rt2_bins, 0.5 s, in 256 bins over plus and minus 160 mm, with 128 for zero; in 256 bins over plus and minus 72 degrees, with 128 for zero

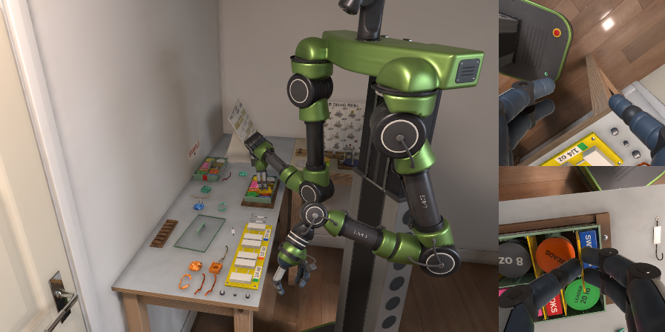R 136 -493 81, -6 17 -98, 52 85 11, 0, tips 0 -8 144, 12 6 146, -12 6 146. L 302 140 97, 0 0 -100, 97 25 0, 52, tips 0 35 145, 12 -34 147, -12 -34 147. Base. Camera 701 914 893, -30 -86 -42, -94 33 -1

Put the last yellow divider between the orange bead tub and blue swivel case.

0 128 127 123 126 128 128 255 128 128 128 128 128 128 128 128 128 128 128 128 128 128 128 149 128 128 128 128 128 128 128 128 128 128 128 128
